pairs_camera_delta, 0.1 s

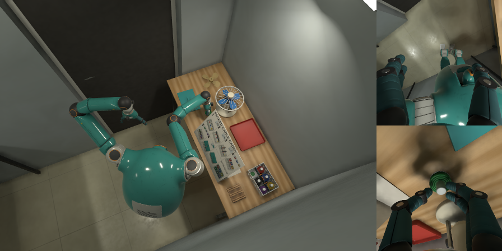R 158 -114 1834, 17 39 91, 13 -92 37, 25, tips 0 -22 146, 12 21 146, -12 20 147. L -339 -24 1461, -1 41 91, 99 16 -6, 126, tips 0 75 145, 12 -74 147, -12 -74 147. Base. Camera 1681, 1 -40 -92

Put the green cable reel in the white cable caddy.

R: position x=+0 y=+2 z=+4 rotation rx=+0.1 ry=+0.0 rz=-0.1 thumb thumb_x=+0 thumb_y=+0 thumb_z=+0 index index_x=+0 index_y=+1 index_z=+0 middle middle_x=+0 middle_y=+0 middle_z=+0 | L: position x=+0 y=+0 z=+0 | base forward=+0 left=+0 turn_left=+0.0
